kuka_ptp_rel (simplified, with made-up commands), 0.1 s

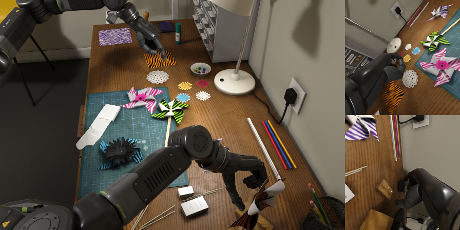R joints 127 35 -105 72 -119 58 -171, 783 -283 837, 28 -55 -79, 89 45 0, 38, tips 15 10 124, 15 83 126, 6 43 74, -9 40 66, -22 39 60. L joints 143 59 -112 86 106 -61 0, 640 330 870, 0 0 -100, -91 42 0, 0, tips 33 -78 94, 29 -110 121, 5 -41 64, -10 -38 59, -22 -38 55. Torso joints 78. Camera 520 -628 1454, 16 72 -68, 98 -22 0

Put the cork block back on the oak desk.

END
